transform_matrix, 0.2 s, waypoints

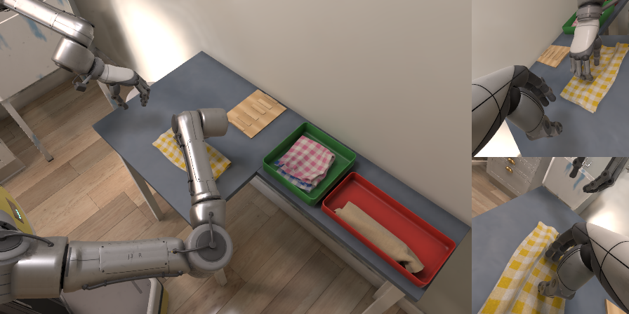R 605 -66 23, -2 3 -100, -7 100 3, 47, tips 13 19 134, 25 83 136, 7 83 135, -11 83 132. L 553 122 138, -3 -6 -100, -90 43 0, 40, tips 14 -23 135, 25 -79 135, 6 -79 135, -11 -80 131. Base. Camera 293 -709 968, 34 45 -83, 73 -68 -7
right matrix: -0.997 -0.072 -0.020 0.605 -0.072 0.997 0.030 -0.066 0.018 0.031 -0.999 0.023; gripper: 0.047; thumb: 0.013 0.019 0.134; index: 0.025 0.083 0.136; middle: 0.007 0.083 0.135; ring: -0.011 0.083 0.132
left matrix: -0.426 -0.904 -0.028 0.553 -0.902 0.427 -0.065 0.122 0.070 -0.003 -0.998 0.138; gripper: 0.040; thumb: 0.014 -0.023 0.135; index: 0.025 -0.079 0.135; middle: 0.006 -0.079 0.135; ring: -0.011 -0.080 0.131
base: 0.000 0.000 0.000

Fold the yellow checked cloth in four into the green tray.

right matrix: -0.997 -0.071 -0.019 0.605 -0.072 0.997 0.030 -0.066 0.017 0.032 -0.999 0.019; gripper: 0.048; thumb: 0.014 0.019 0.134; ring: -0.011 0.082 0.132
left gripper: 0.039; index: 0.025 -0.078 0.135
